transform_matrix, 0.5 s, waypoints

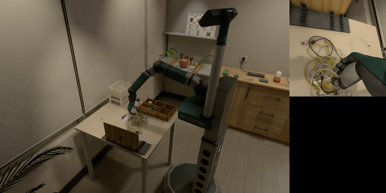R 603 65 101, -33 -48 -82, 51 64 -58, 18, tips 15 31 124, 23 64 125, 6 64 125. Base. Camera -329 1239 1151, 50 -70 -51, -82 -58 0
matrix: -0.798 0.506 -0.327 0.603 0.601 0.642 -0.476 0.065 -0.031 -0.577 -0.816 0.101; gripper: 0.018; thumb: 0.015 0.031 0.124; index: 0.023 0.064 0.125; middle: 0.006 0.064 0.125
base: 0.000 0.000 0.000

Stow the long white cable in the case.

matrix: -0.968 0.210 -0.137 0.596 0.250 0.777 -0.578 0.084 -0.015 -0.594 -0.804 0.050; gripper: 0.014; thumb: 0.015 0.031 0.125; index: 0.024 0.063 0.126; middle: 0.006 0.063 0.126
